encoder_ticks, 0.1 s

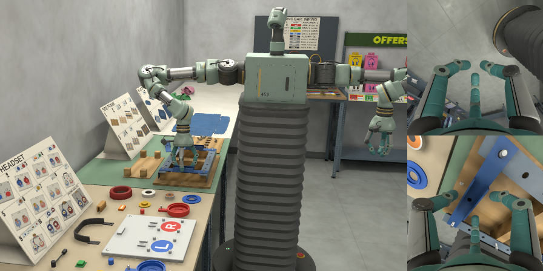R joints 57 87 -94 136 -145 72 36, 279 -378 61, 14 4 -99, -99 -4 -14, 64, tips 0 -44 146, 33 20 146, -33 19 146. L joints 106 86 -111 130 -125 103 -78, 314 410 188, 0 0 -100, 0 -100 0, 21, tips 0 19 146, 16 -9 147, -16 -9 147. Torso joints 432. Base. Camera 1905 -56 702, -95 -14 -29, -15 99 1
2702,3035,980,3601,395,2864,2458,64,0,-44,146,33,20,146,-33,19,146,3249,3032,788,3531,627,3222,1156,21,0,19,146,16,-9,147,-16,-9,147,432,0,0,2048

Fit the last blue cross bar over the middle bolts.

2736,3044,1012,3620,438,2938,2410,63,0,-40,146,33,20,146,-34,19,147,3249,3032,788,3531,627,3222,1155,21,0,19,147,16,-9,147,-16,-9,147,432,0,0,2048
